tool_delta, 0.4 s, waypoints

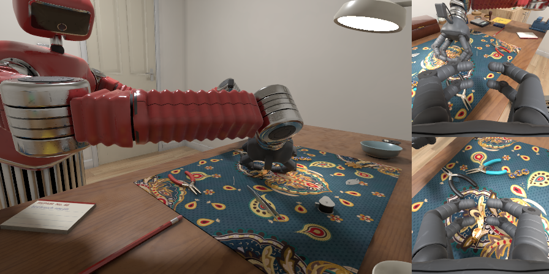R 161 206 541, 20 64 74, 96 0 -26, 17, tips 18 -16 130, 18 18 130, -18 18 130, -18 -17 131. L 70 131 642, -8 38 -92, -100 1 9, 24, tips 18 20 131, 18 -20 131, -18 -20 131, -18 20 131. Camera 222, 1 25 97, 100 -2 0

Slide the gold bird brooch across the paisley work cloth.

R500500500500500500489t500504500i500492500m500492500r500508499 L500500500500500500501t500500500i500500500m500500500r500500500
